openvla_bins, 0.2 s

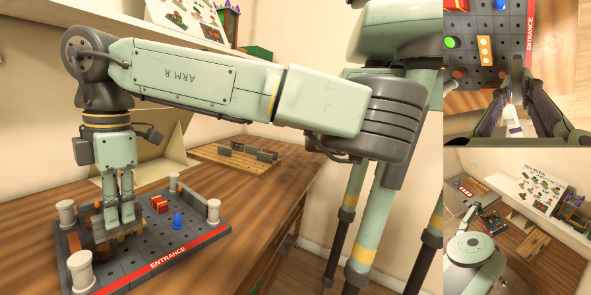R -179 111 354, -5 96 29, 66 25 -71, 14. Base. Camera 355, 6 -96 -28

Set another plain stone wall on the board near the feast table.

127 129 127 128 128 128 1 128 128 128
